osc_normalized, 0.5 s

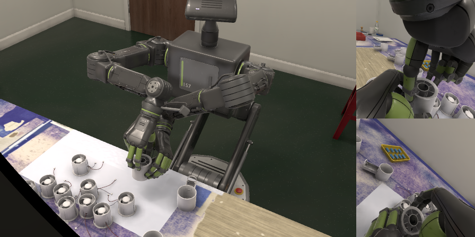R 538 31 152, 7 -3 -100, 100 0 7, 55, tips 14 11 125, 25 80 125, 6 81 126, -10 42 56, -22 42 51. L 535 32 108, 77 -25 -59, -42 -89 -16, 51, tips 23 -13 124, 21 -80 126, 4 -77 126, -13 -67 121, -28 -68 109. Camera 1228 526 941, -71 -38 -60, -49 87 2

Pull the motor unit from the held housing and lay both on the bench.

[-0.001, 0.003, 0.057, -0.023, -0.015, 0.000, -0.29, 0.005, -0.023, 0.001, -0.009, 0.020, 0.001, 0.000, 0.016, 0.001, 0.001, -0.006, 0.048, 0.002, -0.014, 0.033, 0.000, 0.000, 0.000, 0.000, 0.000, 0.000, 0.26, 0.000, 0.000, 0.000, 0.000, 0.000, 0.000, 0.000, 0.000, 0.000, 0.000, 0.000, 0.000, 0.000, 0.000, 0.000]
